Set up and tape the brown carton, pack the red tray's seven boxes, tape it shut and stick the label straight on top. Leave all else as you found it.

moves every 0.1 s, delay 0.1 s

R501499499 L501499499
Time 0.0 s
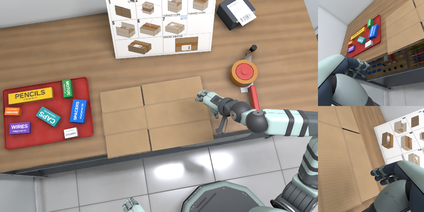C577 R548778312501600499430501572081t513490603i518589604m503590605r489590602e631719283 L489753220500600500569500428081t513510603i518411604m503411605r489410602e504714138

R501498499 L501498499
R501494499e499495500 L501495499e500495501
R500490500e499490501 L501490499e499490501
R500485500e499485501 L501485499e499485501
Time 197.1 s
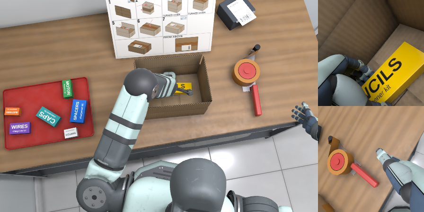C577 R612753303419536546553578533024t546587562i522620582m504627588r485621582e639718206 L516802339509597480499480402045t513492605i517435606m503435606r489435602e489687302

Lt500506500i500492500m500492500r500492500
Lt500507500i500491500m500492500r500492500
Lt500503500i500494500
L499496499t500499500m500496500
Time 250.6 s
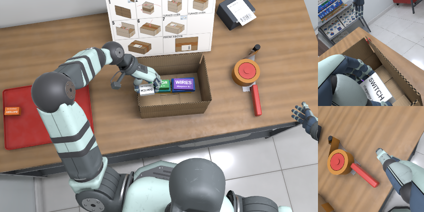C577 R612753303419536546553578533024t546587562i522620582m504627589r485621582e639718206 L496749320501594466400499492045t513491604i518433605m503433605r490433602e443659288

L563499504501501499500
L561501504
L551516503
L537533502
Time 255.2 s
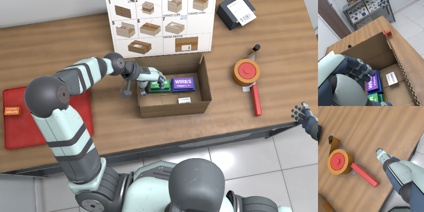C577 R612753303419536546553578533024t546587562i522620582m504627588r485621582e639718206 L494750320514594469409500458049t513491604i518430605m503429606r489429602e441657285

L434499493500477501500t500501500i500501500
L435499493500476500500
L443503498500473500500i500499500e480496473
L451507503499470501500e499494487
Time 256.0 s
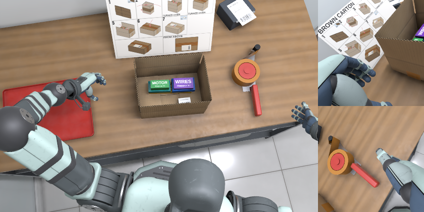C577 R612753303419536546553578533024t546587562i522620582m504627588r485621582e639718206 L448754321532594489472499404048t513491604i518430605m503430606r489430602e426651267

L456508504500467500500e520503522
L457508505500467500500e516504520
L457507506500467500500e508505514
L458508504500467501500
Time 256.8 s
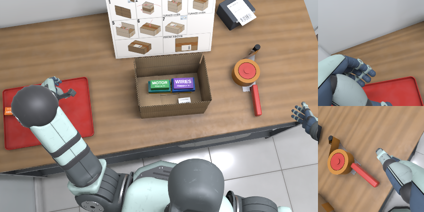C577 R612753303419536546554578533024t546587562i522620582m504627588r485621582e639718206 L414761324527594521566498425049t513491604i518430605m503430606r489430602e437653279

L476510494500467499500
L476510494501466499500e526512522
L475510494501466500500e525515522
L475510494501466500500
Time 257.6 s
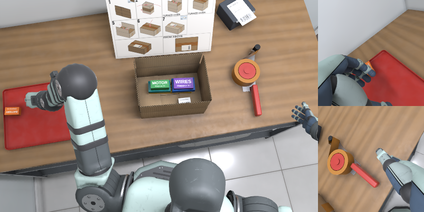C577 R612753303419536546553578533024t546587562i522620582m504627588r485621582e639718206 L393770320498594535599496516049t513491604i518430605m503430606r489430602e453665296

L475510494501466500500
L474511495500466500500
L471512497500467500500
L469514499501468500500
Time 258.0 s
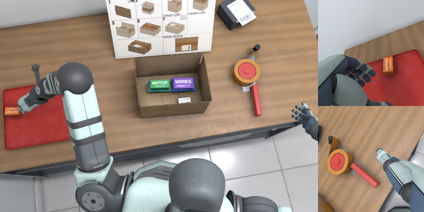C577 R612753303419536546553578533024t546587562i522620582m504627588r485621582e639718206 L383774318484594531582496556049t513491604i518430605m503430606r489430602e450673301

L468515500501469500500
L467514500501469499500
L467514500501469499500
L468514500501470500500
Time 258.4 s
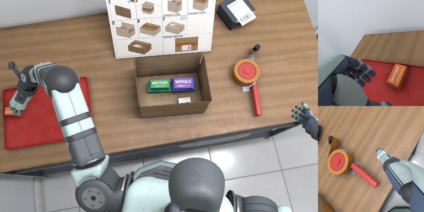C577 R612753303419536546553578533024t546587562i522620582m504627588r485621582e639718206 L367781318471594519542495591049t513491604i518430605m503430606r489430602e438686303

L471513500501473500500
L474511501501475500500
L480508500501481500500
L489503500501490500500
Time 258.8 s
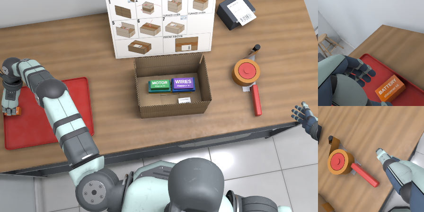C577 R612753303419536546554578533024t546587562i522620582m504628588r485621582e639718206 L355787318465594506504495600049t513491604i518430605m503430606r489430602e425706302

hold
hold
Rm500501498
L501499499
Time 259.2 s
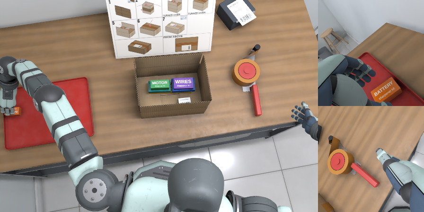C577 R612753303419536546554578533024t546587562i522620582m504628587r485621582e639718206 L353787318465594505498494600049t513491604i518430605m503430606r489430602e422713300

Rm500502497 L500500498
Rm500502497 L496512493500499500500
L491527486500498500500
L491529487
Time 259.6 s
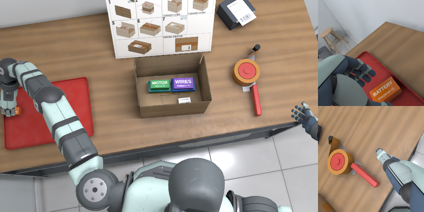C577 R612753303419536546553578533024t546587562i522620582m504627589r485621582e639718206 L352791316465594504497495600049t513491604i518430605m503430606r489430602e421714299

L496521494
L500516498
L501514499
L501509499
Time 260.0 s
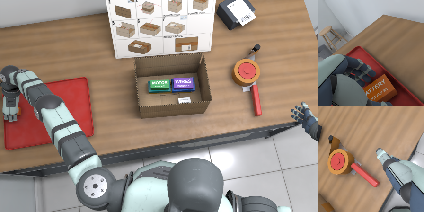C577 R612753303419536546554578533024t546587562i522620582m504626589r485621582e639718206 L351800314465594504497495600049t513491604i518430605m503430606r489430602e418724296

L500503499
hold
Lt500499500i500501500m500502500r500501500
Lt500495500i500505500m500505500r500505500
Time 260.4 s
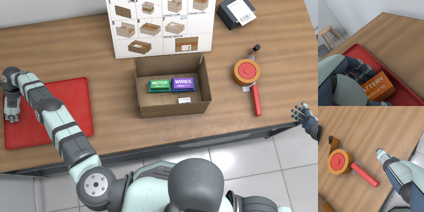C577 R612753303419536546554578533024t546587562i522620582m504626589r485621582e639718206 L351802314465594504497495600049t513491604i518430605m503430606r489430602e418727294

Lt500492500i500508500m500508500r500508500
Lt500490500i500510500m500510500r500510500
Lt500489500i500511500m500511500r500511500
Lt500490500i500506500m500506500r500505500
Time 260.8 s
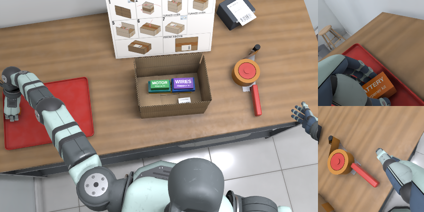C577 R612753303419536546554578533024t546587562i522620582m504626589r485621582e639718206 L351802314465594504497494600034t513485605i518438605m503438606r489438602e418727294

Lt500499500i500501500m500501499
Lt500493498i500502499m500502498
Lt500488496i500506498m500504498r501502499
Lt501485496i500508498
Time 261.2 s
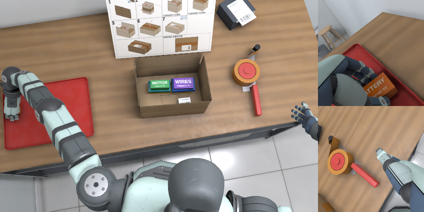C577 R612753303419536546554578533024t546587562i522620582m504626589r485621582e639718206 L351802314465594504497494600029t513482605i518441605m503441605r489442602e418727295

hold
Lt500485497i499508498m501505499r500501500
hold
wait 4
L501499498
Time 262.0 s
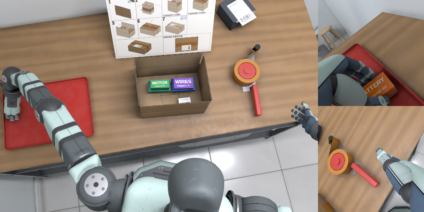C577 R612753303419536546554578533024t546587562i522620582m504627589r485621582e639718206 L351802314465594504497494600027t513481604i517441605m504441606r489442602e418727295

hold
hold
hold
L504489499
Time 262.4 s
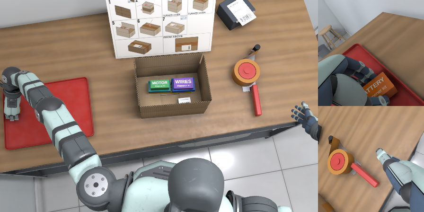C577 R612753303419536546554578533024t546587562i522620582m504627589r485621582e639718206 L351802314465594504497494600027t513481604i517441605m504441606r489442602e418727295

L507478499
L509472500
L510473499500501500500
L515478498500512500500
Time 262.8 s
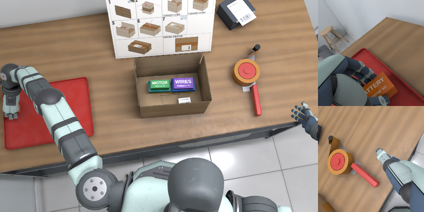C577 R612753303419536546554578533024t546587562i522620582m504627588r485621582e639718206 L353794314465594505497494600027t513481604i517441605m504441606r489442602e420716299

L520482498500523500500
L523482497500529500500
L524482497499531499500e524453502
L524483498499531499500e526459500
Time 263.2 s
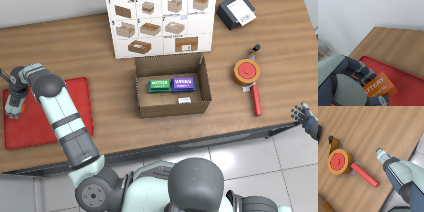C577 R612753303419536546554578533024t546587562i522620582m504627588r485621582e639718206 L362786314469594517531493595027t513481604i517441605m504441606r489442602e427695301

L523484498500531500500e524464497
L523484498500531499500e521467494
L523484498500531499500
L523484499500531499500
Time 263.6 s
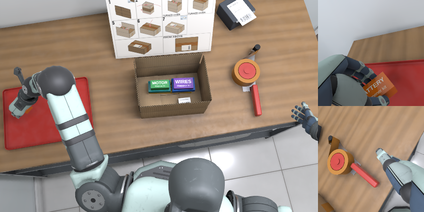C577 R612753303419536546553578533024t546587562i522620582m504627588r485621582e639718206 L373779314481594529570493571027t513481604i517441605m504441606r489442602e437679300

L522484499500531499500
L522484499501531499500
Rm500502497 L522484499501531499500
L523487501500530500500
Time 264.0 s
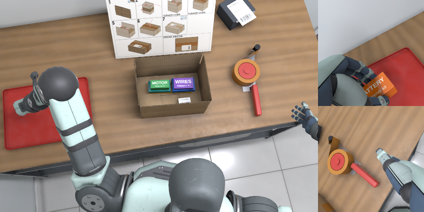C577 R612753303419536546553578533024t546587562i522620582m504627588r485621582e639718206 L383772315497594535595491531027t513481604i517441605m504441606r489442602e443667295

L525490504499529499500
L526491505499529499500
L525491505500529499500
L525492504499529499500
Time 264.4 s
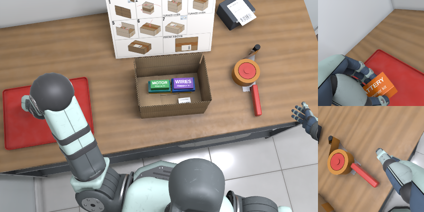C577 R612753303419536546553578533024t546587562i522620582m504627589r485621582e639718206 L395767316513594532599491488027t513481604i517441605m504441606r489442602e443659288

L525492504499530499500
L526492505499530499500
L526492506499529499500
L526492506499529499500
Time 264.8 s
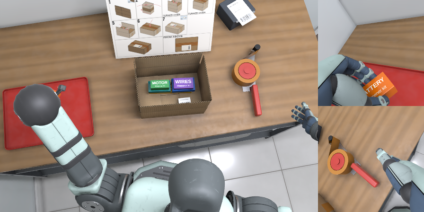C577 R612753303419536546553578533024t546587562i522620582m504627589r485621582e639718206 L405764318525594525587490452027t513481604i517441605m504441606r489442602e438653280

L527491505500529499500
L526491505500530499500e496497494
L527491505499530499500e501499500
L532492503499531499500t499486496i501508498r500503499e510499506
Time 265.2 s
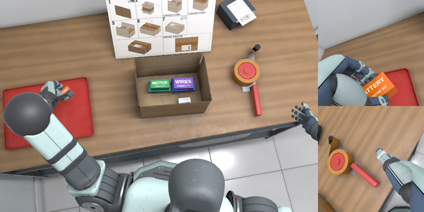C577 R612753303419536546553578533024t546587562i522620582m504627589r485621582e639718206 L419760321534593509554489417027t513481604i517441605m504441606r489442602e434651274

L538491500499533500500e513499506
L542491497499534500500e512497503
L543491496499533500500
L542492496498533500500
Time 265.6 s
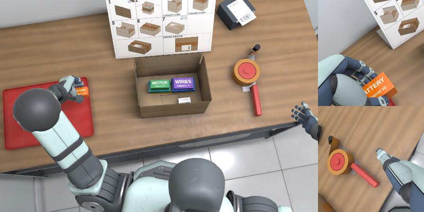C577 R612753303419536546553578533024t546587562i522620582m504627589r485621582e639718206 L433757321535594493515487402027t513482604i519442605m504442606r489442602e439650276

L542492497498534500500
L542492497499534499500
L542491497499533499500
L543491497499533500500
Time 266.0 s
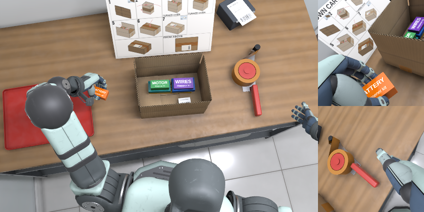C577 R612753303419536546553578533024t546587562i522620582m504627588r485621582e639718206 L454753319525593474460486410027t513482604i519442605m504442606r489442602e445649278

L544491497499533500500
L552494499499533500500
L560497502499532500500
L566498504499531500500
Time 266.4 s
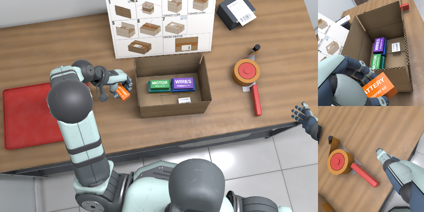C577 R612753303419536546554578533024t546587562i522620582m504627588r485621582e639718206 L474750318509593464422484440027t513482604i519442605m504442606r489442602e456650281

L567498505500530500500t501485497i499507499
L567498504500530500500
L564499503500529500500
L550513502500519500500
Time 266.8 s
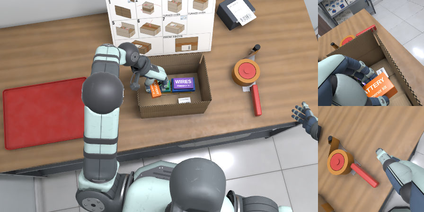C577 R612753303419536546553578533024t546587562i522620582m504627588r485621582e639718206 L499749320493593463405483476027t513482604i518442605m504442606r489442602e471655287

L533531501500507500500
L515545500
L503553500
L498556500
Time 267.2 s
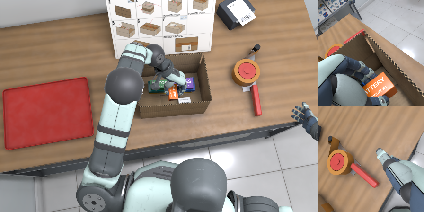C577 R612753303419536546553578533024t546587562i522620582m504627588r485621582e639718206 L515764321486592464402482493027t513481604i518441606m504442606r489442602e480666294

L497556500
L498556499
L498554499
L499541499
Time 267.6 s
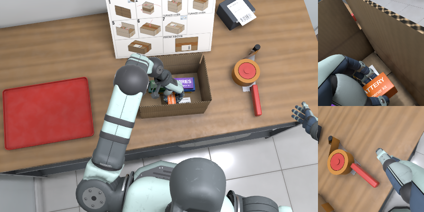C577 R612753303419536546553578533024t546587562i522620582m504627588r485621582e639718206 L515789321486592464402482493027t513481604i518441606m504442606r489442602e483683303

L498526499
L499517499
L499515499
L500511498
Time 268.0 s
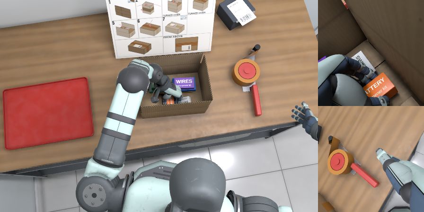C577 R612753303419536546553578533024t546587562i522620582m504627588r485621582e639718206 L515800321486592464402483492027t514482604i518442606m504443605r489443602e483694306

L500505499
hold
L500502499500501501500
Rm500502497
Lt499488497i500505498m499502499r500501500
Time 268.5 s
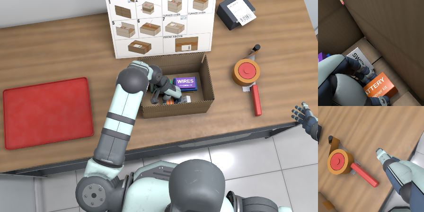C577 R612753303419536546553578533024t546587562i522620582m504627588r485621582e639718206 L515801321487593465402483492027t514482605i518442605m504443605r489443602e483696307

Lt499495500i500502500m500501500r500501500
Lt499500500i500499500m500499500r500499500
Rm500502497 Lt500501500
Li500498500m500498500r500498500
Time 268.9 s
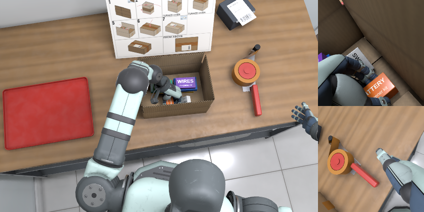C577 R612753303419536546553578533024t546587562i522620582m504627588r485621582e639718206 L515801321487593465402484493029t514484605i518442605m504443605r489443602e483696307

Lm500497500r500498500
Lt500501499i500497500m500494500r500497500
Lt500504499i500493500m500489500r500493500
Lt499505500i500493500m499486501r500489500
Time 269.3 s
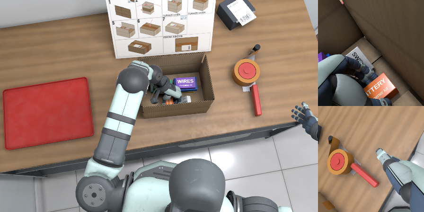C577 R612753303419536546553578533024t546587562i522620582m504627589r485621582e639718206 L515801321487593465402483493032t514486605i518440605m505444605r489441602e483696307

Lm498485501r500489501
Lt499500500m498486500r500490501
Lm498488500r500491501
L500500498t500498500m498490500
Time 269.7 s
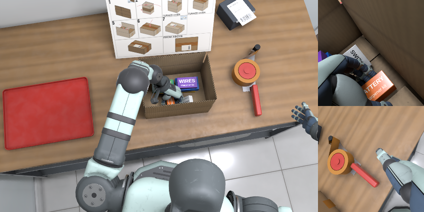C577 R612753303419536546553578533024t546587562i522620582m504627589r485621582e639718206 L515801321487593466402483493044t513491605i518433605m504434605r490434601e483696307

L500485498r500494501
L501466499t500499500r500495501
L500451499m500502500r500502501
L499446498m501507500r500505500
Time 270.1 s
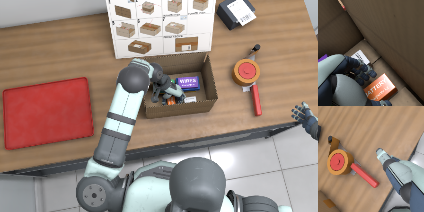C577 R612753303419536546553578533024t546587562i522620582m504627589r485621582e639718206 L515795321486593465402483493047t513489604i518433605m502425605r490427602e483690305

L498446498m501507500r500505500
L498446499m501505500r500503500
L499447499
L498448499r500501500
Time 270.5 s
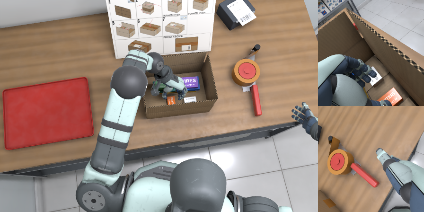C577 R612753303419536546553578533024t546587562i522620582m504627589r485621582e639718206 L515772321486593465402482493044t513489604i518433605m503432605r490431602e482672298

L489455498
L480465497
L483480498
L492493499
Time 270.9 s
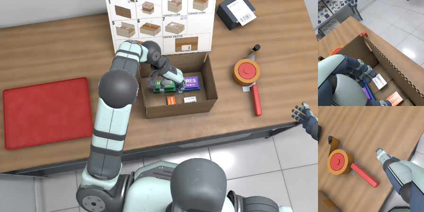C577 R612753303419536546553578533024t546587562i522620582m504627589r485621582e639718206 L511753320486593465402482493043t513488604i518433605m503433605r490432602e477660291

L498499500
hold
hold
hold
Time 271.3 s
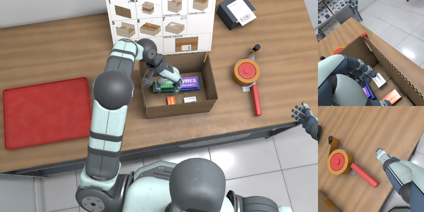C577 R612753303419536546553578533024t546587562i522620582m504627588r485621582e639718206 L509751320486593465402482493043t513488604i518433605m503433605r490432602e476659290

L497500499
L497500499
hold
hold
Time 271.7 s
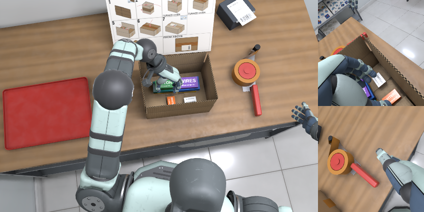C577 R612753303419536546553578533024t546587562i522620582m504627588r485621582e639718206 L509751320486593465402482493043t513488604i518433605m503433605r490432602e475659290

L483497498495489499500
L467495498490478498500
L460494497487474497500
L460494496487474497500
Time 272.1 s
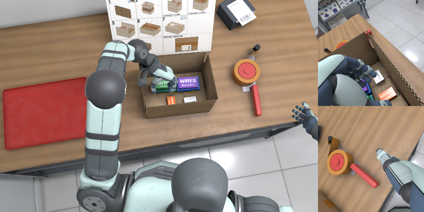C577 R613753303419536546553578533024t546587562i522620582m504627588r485621582e639718206 L503750320493590457404482479043t513488604i518433605m503433605r490432602e469658290

L461494496487474497500
L463495496487475498500
L463495496487475498500
L465494496488474498500
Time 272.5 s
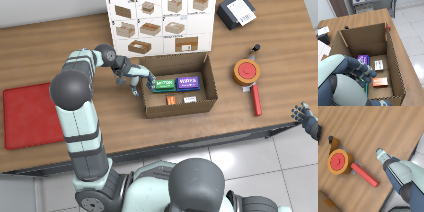C577 R612753303419536546553578533024t546587562i522620582m504627588r485621582e639718206 L488747318516580442417479448043t513488604i518433605m503433605r490432602e452656289

L477493499487474497500
L491492502487473497500
L499492504487473498500
L502491504487473498500e494495490
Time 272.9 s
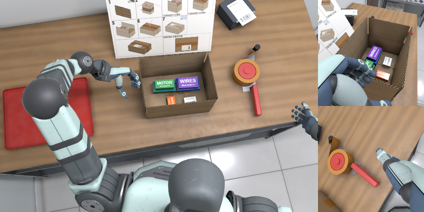C577 R612753303419536546553578533024t546587562i522620582m504627588r485621582e639718206 L479745318540568439438471427043t513488604i518433605m503433605r490432602e440655283

L502491504487473497500
L501491503487473497500
L500491503487473498500
Rm500502497 L500491503487473498500
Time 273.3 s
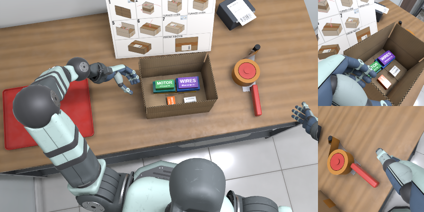C577 R612753303419536546553578533024t546587562i522620582m504627588r485621582e639718206 L481740321568553450473454415043t513488604i518433605m503433605r490432602e437653278

L501491502487473497500
L502490502487472497500
L502490502487472497500
Rm500502497 L502490502487473498500
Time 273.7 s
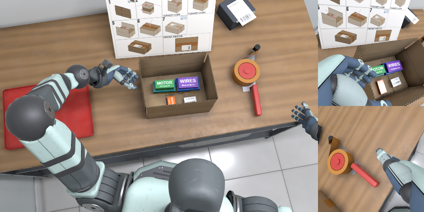C577 R612753303419536546553578533024t546587562i522620582m504627588r485621582e639718206 L482736323586542472505438422043t513488604i518433605m503433605r490432602e437648271

L502490502487473498500
L502491502488475497500
L501494500492484498500
hold
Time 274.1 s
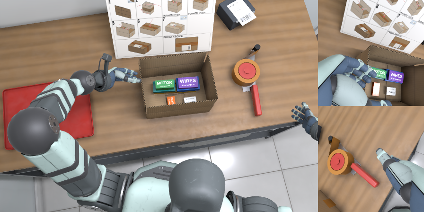C577 R612753303419536546553578533024t546587562i522620582m504627589r485621582e639718206 L483732325593537497528425440043t513488604i518433605m503433605r490432602e442643264

L498500500500499500500
hold
L499500499
Li499499500
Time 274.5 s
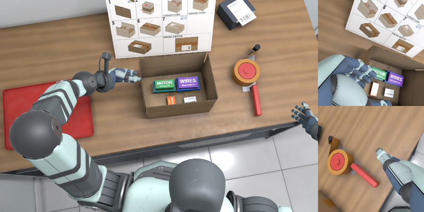C577 R612753303419536546553578533024t546587562i522620582m504627589r485621582e639718206 L483731325593536505533422446043t513488604i518433605m503433605r490432602e443642263

Lt513493501i500491500m500496501r500499500
Lt534477495i501475496m500481502r499490500
Lt544458482i503460486m500462497r498472497
Lt532445467i504460480m500450484r497457487
